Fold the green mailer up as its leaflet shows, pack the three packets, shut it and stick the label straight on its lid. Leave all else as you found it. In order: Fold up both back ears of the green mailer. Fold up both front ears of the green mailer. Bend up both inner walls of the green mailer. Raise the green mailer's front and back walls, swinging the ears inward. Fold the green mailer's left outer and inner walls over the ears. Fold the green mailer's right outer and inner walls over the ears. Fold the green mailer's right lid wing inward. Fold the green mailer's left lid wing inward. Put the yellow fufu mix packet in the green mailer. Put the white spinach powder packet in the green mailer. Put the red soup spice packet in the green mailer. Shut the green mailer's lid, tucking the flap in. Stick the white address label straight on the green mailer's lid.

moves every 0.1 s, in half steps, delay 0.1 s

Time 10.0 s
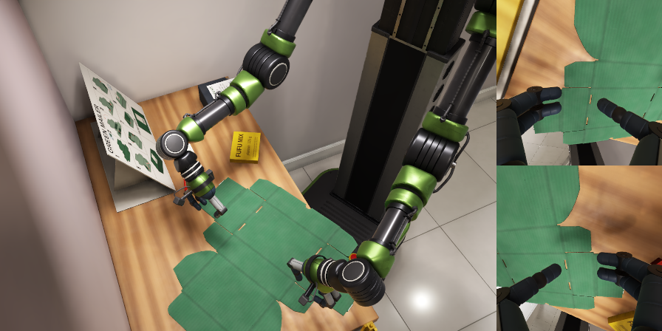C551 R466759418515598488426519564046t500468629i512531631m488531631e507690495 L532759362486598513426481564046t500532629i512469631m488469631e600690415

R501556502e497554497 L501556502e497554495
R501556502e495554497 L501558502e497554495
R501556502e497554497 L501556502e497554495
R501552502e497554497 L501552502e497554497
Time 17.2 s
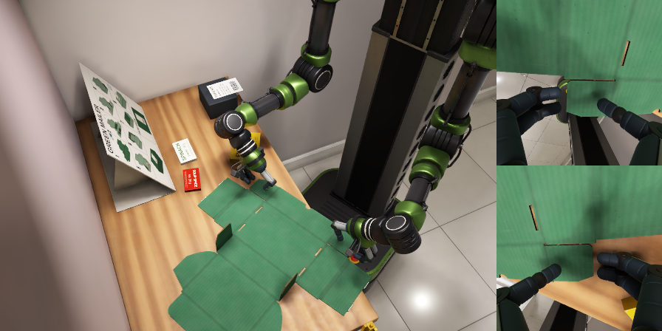C551 R501780457515598488425519564046t500468629i512531631m488531631e546726531 L566780402486598513425481563046t500532629i512469631m488469631e630727459

R518502488 L486502515
R515496491 L488496513
R508490494 L494488509
R507478496 L494478507
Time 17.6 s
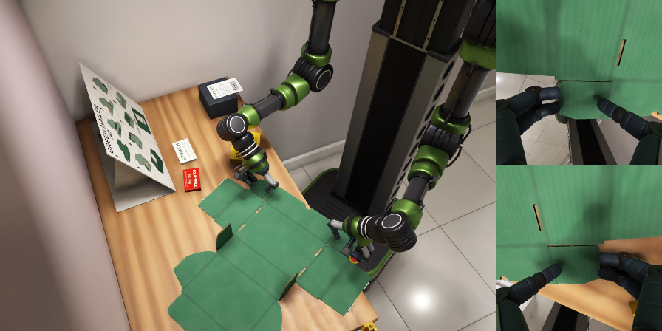C551 R503781455514598488425519564048t500468629i512533631m488533631e546726531 L564781404486598512425481563048t500532629i512467631m488467631e630726459

R507468496i500497500m500497499 L494466507
R510458492 L491458510i500503499m500503499
R515454491i500495499m500495499 L488454513i500505499m500505499
R520452487m500494498 L483454516
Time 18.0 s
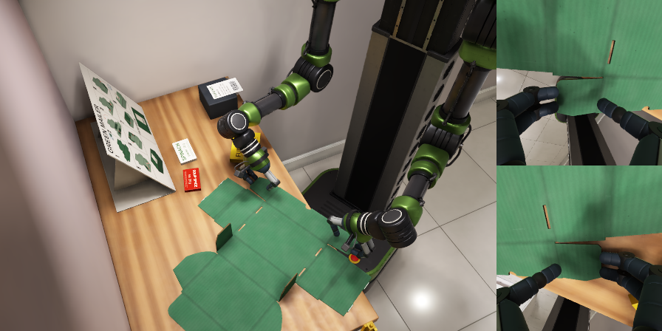C551 R504776454514598488425519564050t500468629i512534632m488534631e546727531 L563776404486598512425481563050t500532629i512465631m488465631e630727459

R525454484i500494498 L478456521i500507499m500507499
R528458479i500493498m500493498 L475460524m500508498
R533464476m500492498 L470464527i500508498
R534470472i500493499 L467470531i500509498m500509498
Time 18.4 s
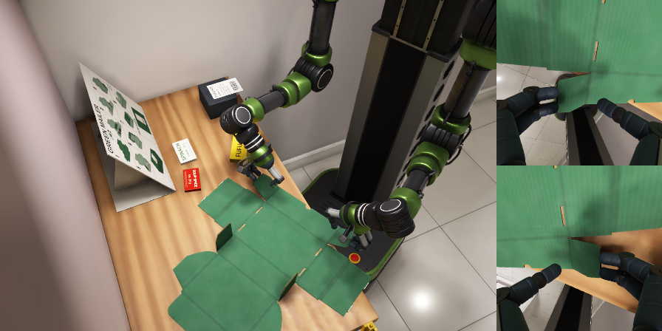C551 R507769452514598488425518564048t500468629i512533630m488533630e546726531 L560769407486598512424482563049t500532629i512466631m488466631e630726459

R537476470 L465476532i500508499m500508499
R539482471i500495501m500495501 L464482534
R539488469 L462488533i500503501m500504501
R544492466494498492500i500499502 L459492537506500508500i500501502m500501502
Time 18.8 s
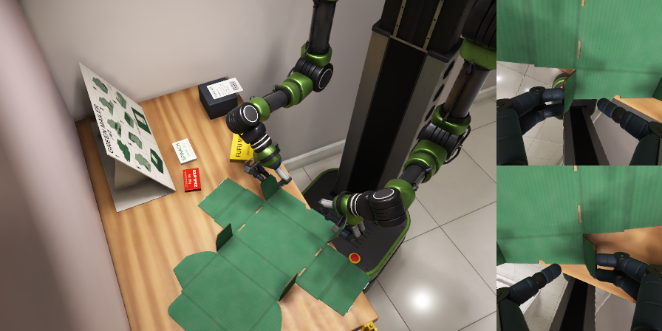C551 R512764448514598488425518564042t500468629i512527628m488527628e546726531 L555764411486598512425482563041t500532629i512474628m488474628e630726459

R547498463489498487500i500501503m500501503 L456498540511500513500i500498503m500499503
R550510461483500479500i500503503m500503503 L454512542515500521500i500496503m500497503
R547528463479500476500i500505503m500505503 L456528540519500524500i500495503m500495503
R536550472478500474500i500506503m500506503 L467550533522500525500i500494504m500494504
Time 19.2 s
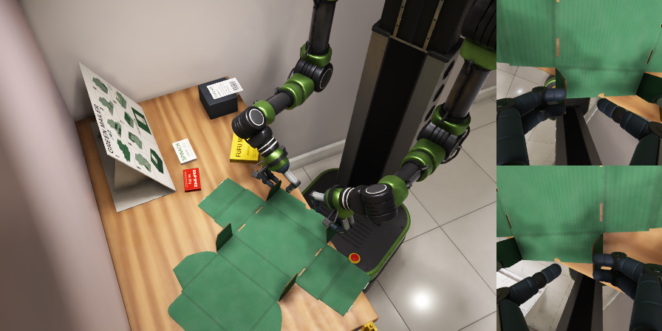C551 R519764442520597483426526562040t500468629i512525629m488525629e546726530 L548764417480597516426474562040t500532629i512476629m488476629e630727459

R524568481480500474500i500508503m500507503 L478566521522500525500i500493503m500492504
R510562492481500478500i500505501m500503500 L489562510519500524500i500497500
R504556499486500484500 L499556504514500518500m500497500
R503544503m500501499 L501544502
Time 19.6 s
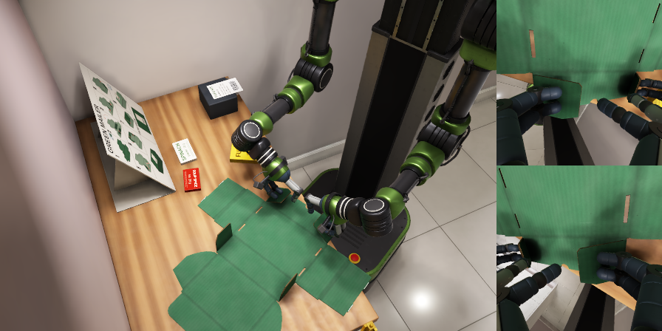C551 R522773439532591474430541558047t500468629i512532632m488531631e546727531 L544773420469591527430459559046t500532629i512469632m488469632e631727460

R504534501 L501534504i500500499
R504522499i500501500 L499522504
R502510499 Lm500498500
R499500502501500502500 L502500501499500498500
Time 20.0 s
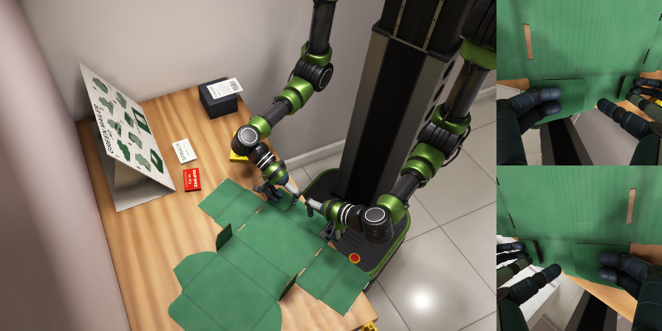C551 R523777439534589471431545557046t500468629i512531630m488531630e546726531 L544777420466589529432455558046t500532629i512470630m488469630e631726460

R494488507505500505500m500500501 L507490496495500495500m500497501
R484478514510500511500 L518478488490500489500i500499501
R473470524516500519500 L528472479484500481500
R464476534521500524500 L539476471479500476500m500498501
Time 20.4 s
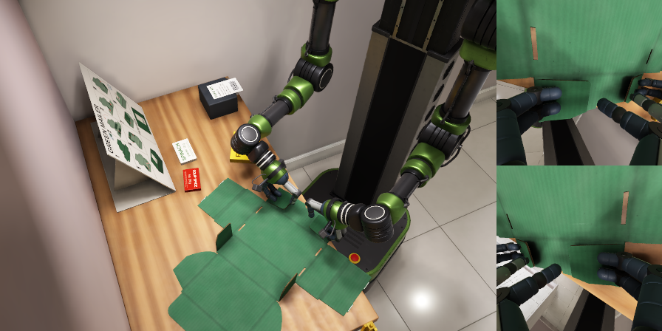C551 R521776440531591474430541559047t500468629i512532631m488531631e546727531 L546776419469591526430459559047t500532629i512469630m488468631e631727460

R455486536523500529500 L543486462477500471500m500500501
R448496515521500524500i500499500 L523494452479500476500m500502500
R441498487i500499499 L497496439486500484500
R427498462508500510500 L476498419490500489500
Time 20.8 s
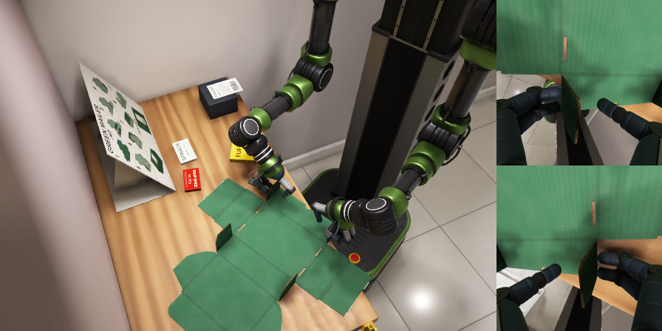C551 R515774444520597483426526562047t500468629i512532631m488531631e546727531 L551774414480597517426474562047t500532629i512469631m488467631e630727460

R411500454507500506500 L470500401
R396500472 L490502388495500495500
R386502501 L520502385
R384504531 L548504389
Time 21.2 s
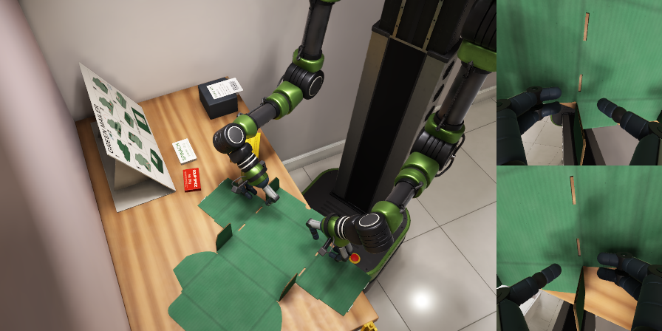C551 R500774438516598488425520563046t500468629i512531630m488531631e538725522 L548774398485598513425480563047t500532629i512469631m488469631e623726450

R385506550499500502500 L564506391
R387508559 L572508393
R389510562 L574508393
R399508554 L569508404
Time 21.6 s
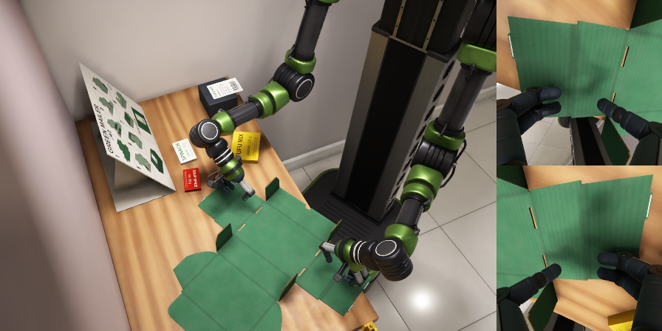C551 R483775445515598487425520563046t500468629i512531630m488531631e529724518 L557775381485598512425481563047t500532629i512469631m488469631e619724440

R415508546 L558506422
R446504533 L538504450
L521500475
hold
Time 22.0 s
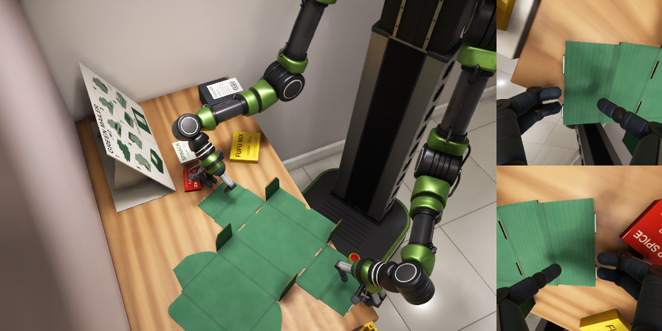C551 R470777452515598488425520563046t500468629i512531630m488531631e522722516 L565777369485598513425481563047t500532629i512469631m488469631e619721431

R497498503
hold
hold
hold
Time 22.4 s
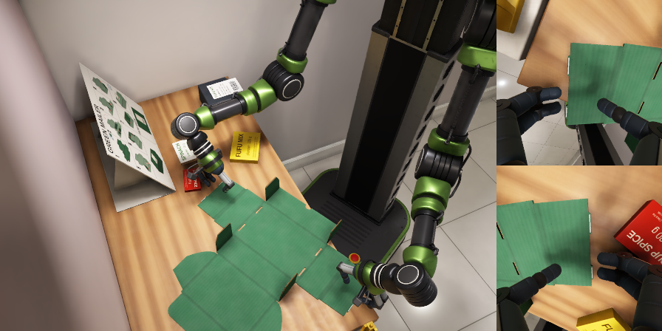C551 R469777452515598488425519563046t500468629i512531630m488531631e521721516 L565777368486598512425481563047t500532629i512469631m488469631e619721430

hold
hold
R500500500 L500500500
hold
L500500500
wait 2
R505514497 L499516504
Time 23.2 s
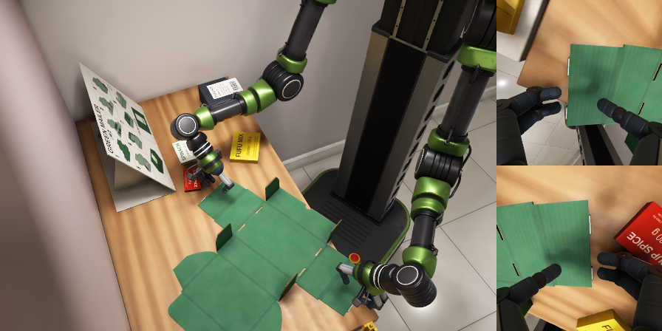C551 R469777452515598488425519563046t500468629i512531630m488531631e521721516 L565777368486598512425481563047t500532629i512469631m488469631e619721430

R508528494 L495530505
R513530491 L492532506
R513522491 L490522508
R515510490 L487510511
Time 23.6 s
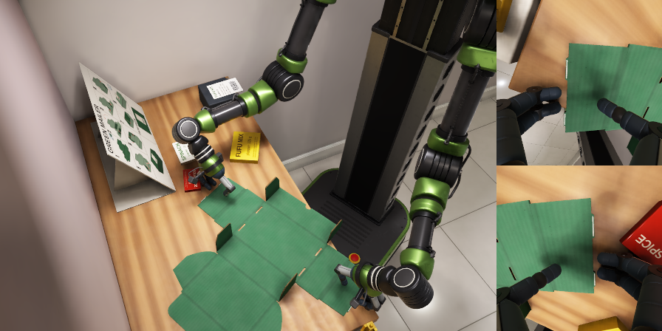C551 R470780451515598488425519563046t500468629i512531630m488531631e521721516 L564781369486598512425481563047t500532629i512469631m488469631e619721430

R518502488 L486502515
R515496491 L488496513
R510490494i500499500 L494490509
R507478498 L496478507m500501500
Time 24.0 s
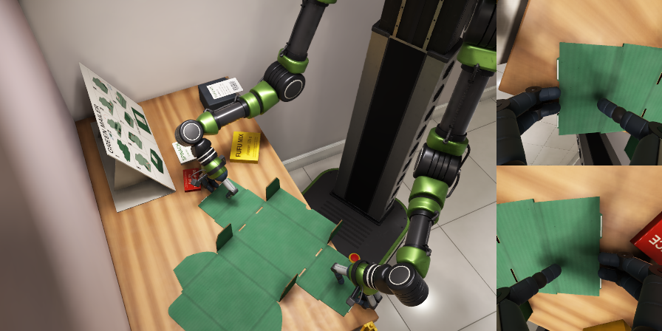C551 R472781450515598488425519563048t500468629i512533630m488533631e522721515 L562781370486598512425482563048t500532629i512467631m488467631e618721431

R507466496 L494466507
R512456493i500497500m500497499 L491456510i500503499m500503499
R515450490i500496500 L488450515i500504499m500504499
R523452485i500495499m500495498 L482450520i500505499m500505498
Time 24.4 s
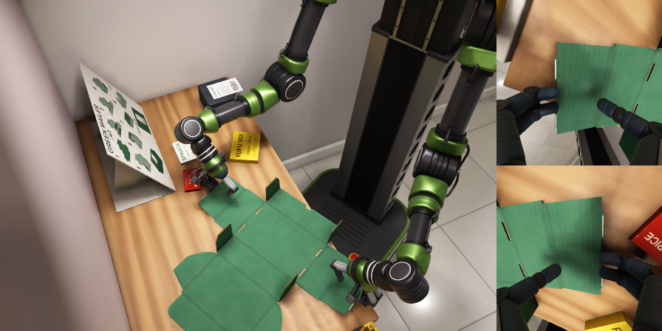C551 R473776449515598488425519563050t500468629i512534631m488534632e523722516 L562776370486598512425482563050t500532629i512465631m488465631e618721431

R527454482i500494499 L477454523i500507498m500507498
R533460478i500493498m500493498 L470458527
R536464474i500492498 L467464531i500508498m500508498
R538472473i500491498m500492498 L464470534i500508499m500509499
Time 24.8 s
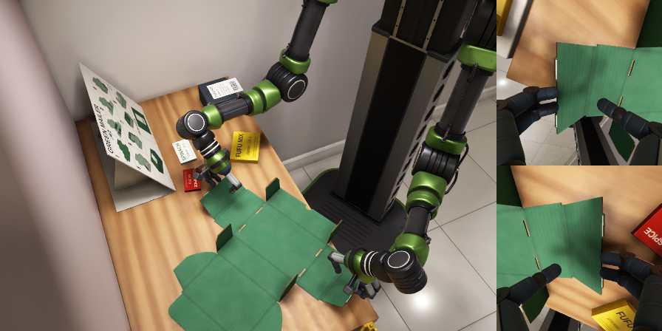C551 R476769446514598488425518563050t500468629i512534631m488534631e524722515 L559769373486598511425482563050t500532629i512466630m488466630e618721433

R539478469m500492499 L462478533i500508499
R541486470i500493500 L462486535i500507500
R542490468497500495500i500495501 L459490537503500503500m500505500
R544492466491500487500m500498502 L459494537511500513500m500503501
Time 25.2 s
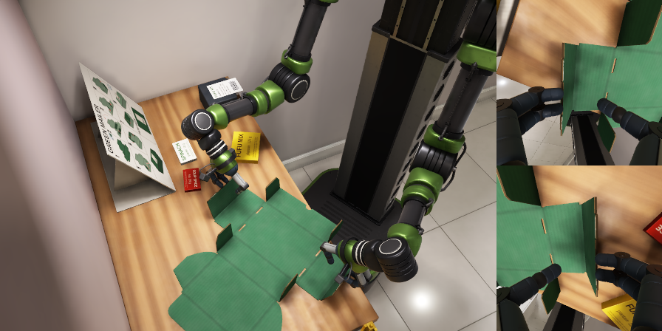C551 R481764442514598488425518563043t500468629i512527628m488527628e525722514 L553764377486598511425482563042t500532629i512473628m488473628e617722434

R547496465483500477500i500500502m500500502 L457496538519500522500i500500502m500500502
R544500466475500471500i500502503m500503503 L459500537527500532500i500498503m500498503
R542504468472502466500i500503503m500504503 L462504535528500534500i500496503m500496503
R536508472477502471500i500504503m500505503 L467508533525500529500i500495503m500495503
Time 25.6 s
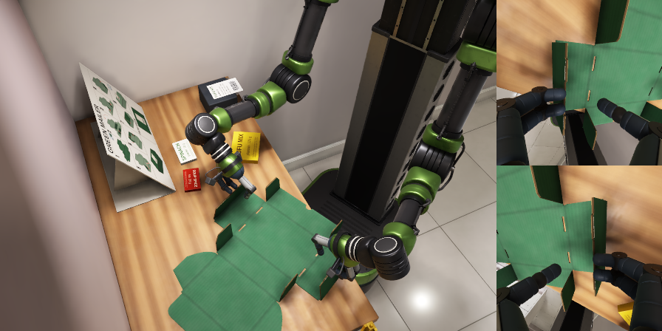C551 R488763436524595480427531561041t500468629i512526629m488525629e527722514 L547763383476595520427469561040t500532629i512475629m488475629e616722435

R528512479485500479500i500505502m500506502 L474512526i500494503m500494503
R507506498498500499500i500505502m500506502 L496504507502500501500i500494502m500494502
R483498518512500516500i500505501m500506501 L520496487486500484500i500494502m500494502
R459494539525500529500i500505501m500505501 L545492464475500471500i500496501m500498499
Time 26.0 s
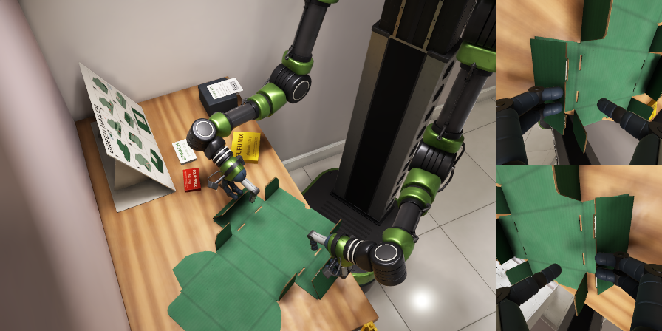C551 R491764433531591474430541559045t500468629i512529631m488529631e527723515 L543765386469591527430459559046t500532629i512470631m488469632e617722436

R443500553528500534500 L560498452472500466500i500497500m500500499
R435512559524500527500m500503500 L568510446478500474500i500500499
R435522559514500516500 L566520445486500484500i500502499
R444520549i500502500 L558516453i500502499
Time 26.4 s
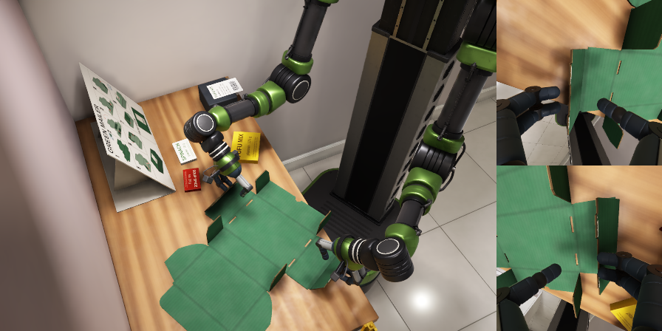C551 R482765441517598486425522563047t500468629i512531631m488532631e526722515 L552765379483598514425478563048t500532629i512467632m488468631e617722435

R454510540 L545508464
R471502525m500501501 L528500479
Rm500500501
hold
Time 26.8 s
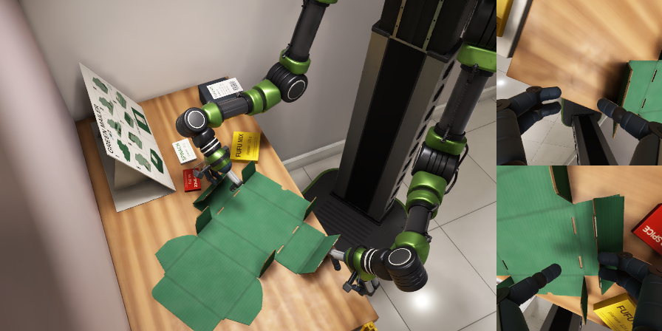C551 R476766446515598488425519563048t500468629i512532631m488533631e524722515 L558767373485598512425481563047t500532629i512469631m488468631e618721433

Ri500499500
Rm500501501 L502498501
hold
R501498502
R499488502m500501500
R499472504
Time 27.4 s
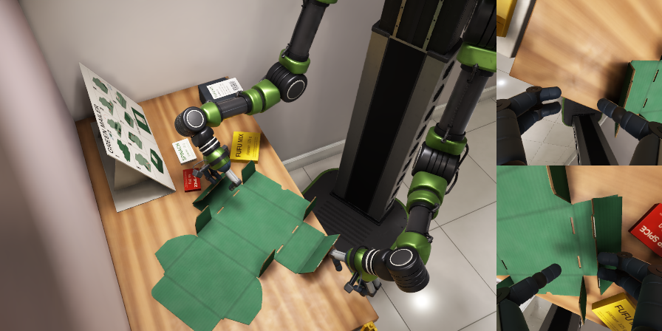C551 R475766447515598488425519563047t500468629i512532631m488531631e524722515 L559766373485598512425481563047t500532629i512469631m488468631e618721432

R497456503
R497446503499500502500t500495505i500504505m500505506
R499452498496500507500t500487516i500510515m500510515
R503464490490498516500t500481515i500516514m500515514
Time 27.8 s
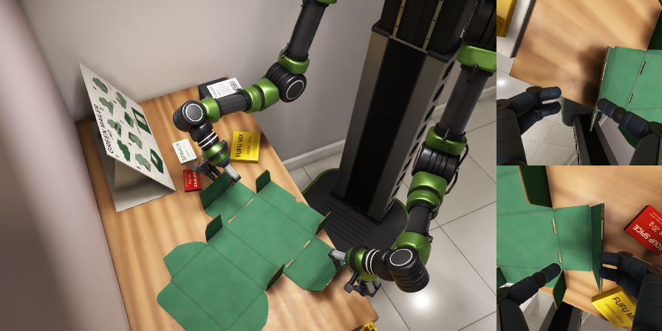C551 R474760447514598488425519563053t500464633i512534634m488535635e523722515 L559766373485598512425481563047t500532629i512469631m488468631e618721432

R511474480483496525500t500480509i500523509m500522509
R518482470479496532500t500475503i500527503m500526503
R532494457480496536500t500479501m500521501
R550512445482498537500i500513500m500513500
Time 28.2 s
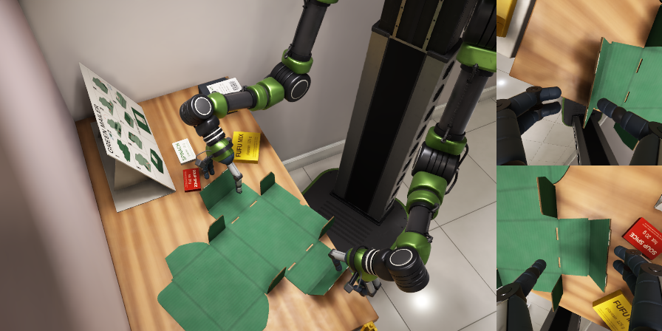C551 R475756445505598481422515561101t500441646i512559647m488559647e526723517 L559766373485598512425481563047t500532629i512469631m488468631e618721432

R565534434486498536500t500493499i500507499m500507499
R577552429491500533500
R581566428492500531500m500502500
R578574432492500529500t500499500i500501500
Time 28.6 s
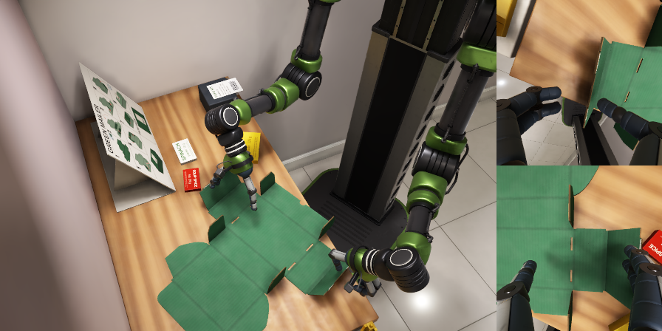C551 R484761433484595474420503560126t500426645i512573647m488573646e536725520 L559766373485598512425481563047t500532629i512469631m488468631e618721432

R560578444491500525500
R538576458492498521500
R519566476
R507552489496500507500 L503498505
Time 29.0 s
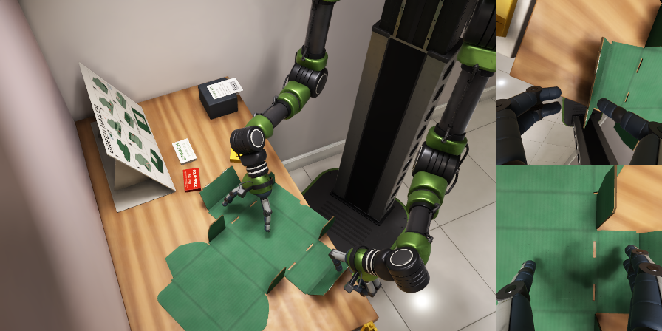C551 R493773424472592471420495559126t500425645i512574646m488574647e541726523 L559766373485598512425481563047t500532629i512469631m488468631e618721432

R502534499 L516498519500498508500
R502522499 L532498537498496516500
R510514494 L552498561497494528500
R519512484502502501500 L566496578497492536500
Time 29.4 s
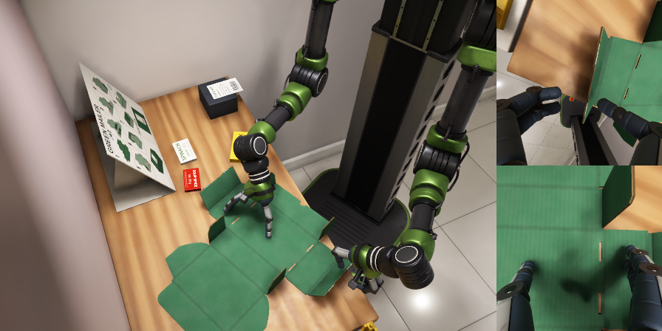C551 R493777423471590469420495560126t500423645i512574647m488574647e542726524 L562766375481597512425478563047t500532629i512469631m488468631e620722435

R530510473 L575496590497490543500
R539510461503504503500t500503501 L574496596496490545500
R543510454503506503500 L559500605500492539500
R546510452503506503500t500504502 L539504612504494532500
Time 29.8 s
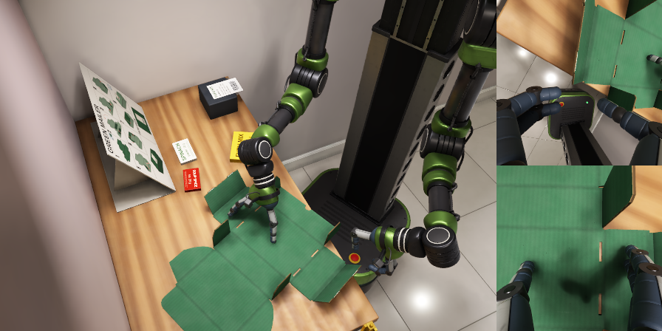C551 R497778418471590468421496561126t500423644i512574647m488574647e542726523 L572766389459591508429463560047t500532629i512469631m488468631e629726454

R546510450503506503500 L514512620510498523500
R546510452503506503500m500499500 L494516625516502517500
R542510457503506503500t500505502 L476520624520506511500
R536510464 L460520622523508506500
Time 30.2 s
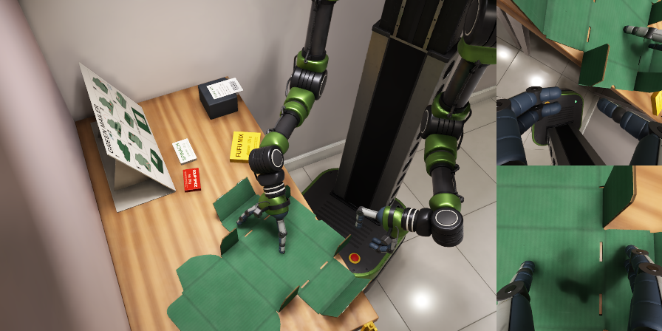C551 R504778411470590469423496563126t500423645i512574647m488575646e541725519 L575767407448585512434451557047t500532629i512469631m488468631e634726472

R522516479505504503500t500505502 L439516612525512500500
R510522492m500498501 L424512600526516495500
Rt500504502 L420508582525516492500
L427506565522514494500
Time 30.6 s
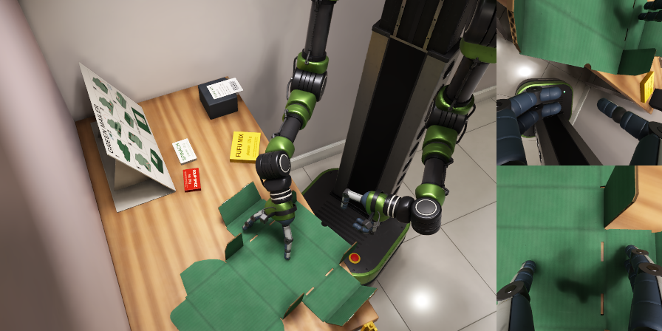C551 R507778407470590469424497565126t500425645i512574647m488575646e541725516 L566770424449582526437444554047t500532629i512469631m488468631e638724479

Rm500497501 L448504542516510496500
hold
hold
hold
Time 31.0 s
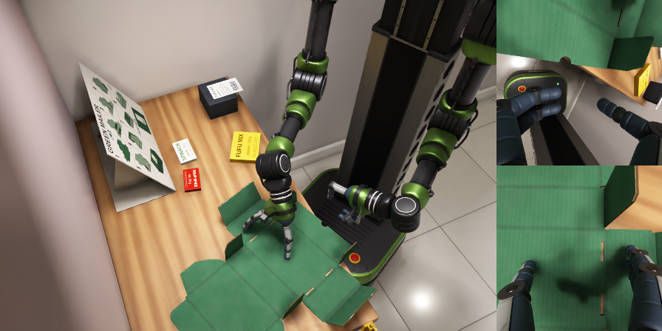C551 R507778407470590469424497565126t500425646i512574647m488575646e541725516 L558770431453581535438442553047t500532629i512469631m488468631e640725475

Rm500496502
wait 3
Rm500495502 L499500498
Rt500505502 L499500496
hold
hold
Rm500494502
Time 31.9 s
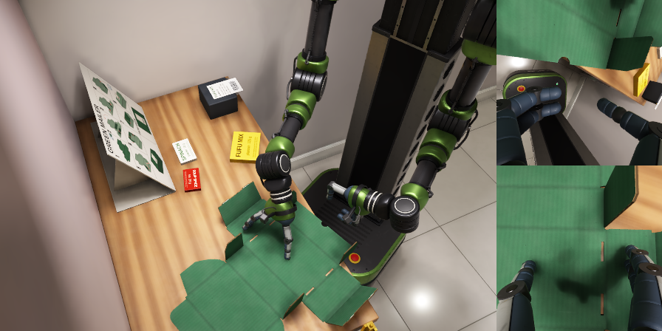C551 R507778407470590469424497565126t500425646i512574647m488575646e541725516 L558770431453581535439441553047t500532629i512469631m488468631e640725474

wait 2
R501518504
R498514506m500493502
R491512510505498503500
R482512520505496503500
R468512529505492503500t500506502
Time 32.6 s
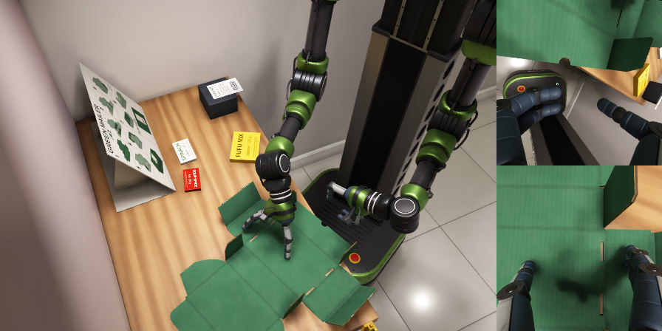C551 R507778407470590469424496565126t500424645i512574647m488574646e541725516 L558770431453581535439441553047t500532629i512469631m488468631e640725474

R457512538505490503500
R451512545504488501500m500495502
R448512546504488501500t500508503m500496502
R453512544504488501500
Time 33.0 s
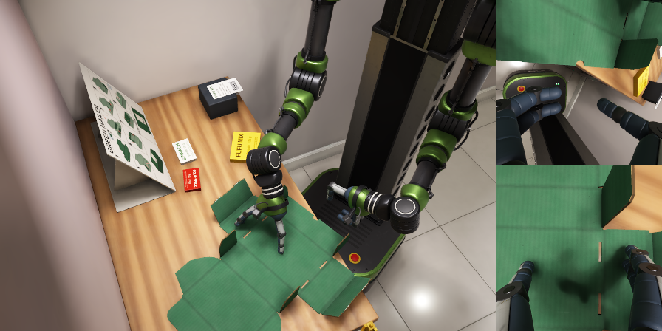C551 R501778412471590468421496561126t500423644i512574647m488573647e541725518 L558770430453581535439441553047t500532629i512469631m488468631e640725474

R459510537504490501500t500508503
R472502528t500508503m500497502
R485490519t500508503
R493476511503498503500t500508503
